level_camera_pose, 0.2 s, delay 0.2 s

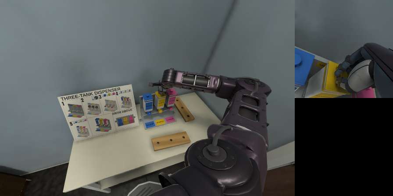R 79 431 474, -4 100 2, 4 -2 100, 4, tips 11 31 103, 20 41 104, 4 53 106, -9 36 47, -18 35 42. Base. Head -36 45. Camera 680, 0 71 70, 100 0 0
R520608369496600502504498600004t500500500i500500500m500500500r500500500l500500500 B500500500 E500500

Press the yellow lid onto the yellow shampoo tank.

R519607369496600502504498600000t504507498i499499499m501489497
